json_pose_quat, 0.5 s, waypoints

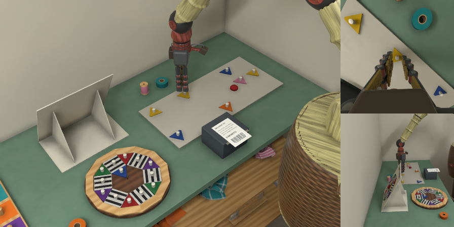R 682 -153 63, 0 0 -100, 45 -89 0, 24. Camera -24 866 1066, 44 -58 -68, -82 -57 -5
{"arm": {"position": [0.682, -0.153, 0.063], "rotation": [0.000, -0.973, -0.231, -0.001], "gripper": 0.024}}

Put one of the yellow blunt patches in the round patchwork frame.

{"arm": {"position": [0.682, -0.153, 0.039], "rotation": [0.000, -0.972, -0.233, -0.001], "gripper": 0.007}}
